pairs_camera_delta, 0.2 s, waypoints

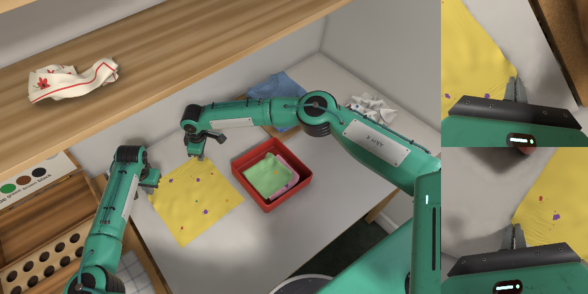R -72 35 1117, 6 59 81, -18 80 -57, 5. L -244 150 1049, 6 58 81, -98 -11 15, 2. Base. Camera 938, -7 -58 -81

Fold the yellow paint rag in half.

R: position x=+2 y=-3 z=-8 rotation rx=+0.1 ry=-3.8 rz=-1.5 grip=+2 | L: position x=+0 y=-2 z=-9 rotation rx=+2.4 ry=+2.4 rz=+2.3 grip=-2 | base forward=+0 left=+0 turn_left=+0.0
